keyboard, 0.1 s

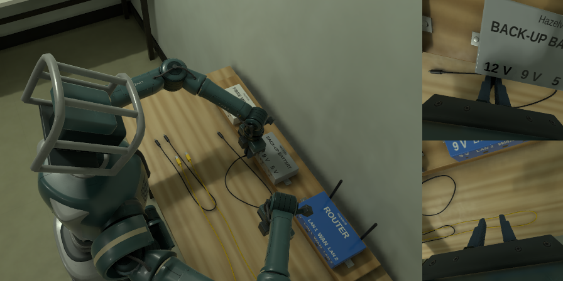R 200 1075 396, 0 100 1, 46 1 -89, 30. L 167 1172 742, -1 100 1, 46 1 -89, 11. Base. Camera 2033, 2 83 56, 100 -3 0

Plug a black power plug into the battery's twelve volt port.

L> d2 x11
